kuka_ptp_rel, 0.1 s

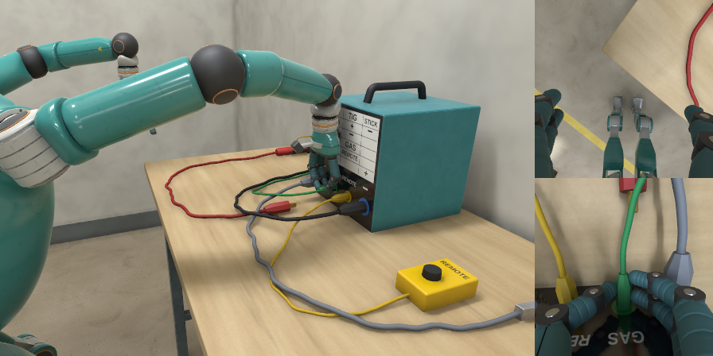R joints -41 133 42 59 -51 70 116, 547 -551 58, 10 -2 -99, 57 82 5, 12, tips 0 -15 144, 12 13 146, -12 14 146. L joints 125 50 -73 92 -75 97 -19, 507 62 140, 0 0 -100, 0 -100 0, 126, tips 0 75 145, 12 -74 147, -12 -74 147. Torso joints 386. Base. Camera -274 -884 410, 80 48 -35, 52 -86 0

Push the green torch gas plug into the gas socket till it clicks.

R: PTP_REL {A1 0.58, A2 -0.15, A3 -0.11, A4 0.10, A5 -0.20, A6 0.42, A7 0.10}
R: GRIP(16.8)
R: SET_thumb({thumb_x 0.0, thumb_y -1.6, thumb_z 0.2})
R: SET_index({index_x 0.0, index_y 1.3, index_z 0.1})
R: SET_middle({middle_x 0.0, middle_y 1.3, middle_z 0.1})
L: PTP_REL {A1 0.00, A2 0.03, A3 0.01, A4 0.05, A5 0.01, A6 0.00, A7 0.02}
SET_base({forward -0.2, left 0.2, turn_left -0.01})
